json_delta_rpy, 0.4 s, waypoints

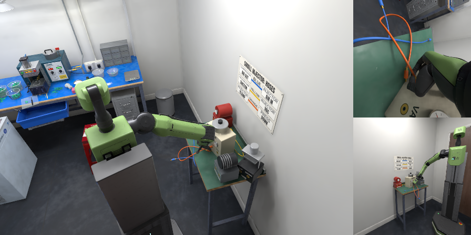R 166 -629 841, -24 -54 -81, 96 -2 -27, 0, tips 18 36 104, 20 51 105, 7 45 63, -10 43 56. Base. Camera -751 49 2131, 69 -33 -65, -49 -87 -7

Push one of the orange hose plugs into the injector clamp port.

{"arm": {"position": {"x": -5.2, "y": -9.3, "z": 1.4}, "rotation": {"roll": 0.0, "pitch": 0.6, "yaw": 0.0}, "thumb": {"thumb_x": 2.9, "thumb_y": 22.7, "thumb_z": -13.9}, "index": {"index_x": 3.7, "index_y": -18.7, "index_z": -12.3}, "middle": {"middle_x": 0.0, "middle_y": -0.5, "middle_z": 0.4}, "ring": {"ring_x": 0.0, "ring_y": 0.0, "ring_z": 0.3}}, "base": {"forward": 0.1, "left": 0.0, "turn_left": 0.0}}
